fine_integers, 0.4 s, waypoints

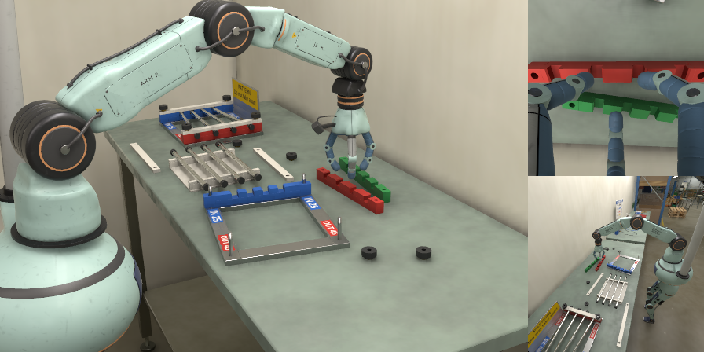R 658 104 70, 1 -1 -100, 47 89 0, 54, tips 0 -35 147, 30 17 147, -31 18 147. Base. Camera -112 -1125 623, 38 85 -37, 91 -42 -4
65809,10416,6957,7510,30424,-70,5434,0,-3517,14670,3045,1730,14664,-3061,1762,14671,0,0,0

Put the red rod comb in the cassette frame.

64088,10591,2956,7498,30432,-72,4732,0,-3017,14670,2545,1530,14664,-2561,1463,14671,-6,3,0
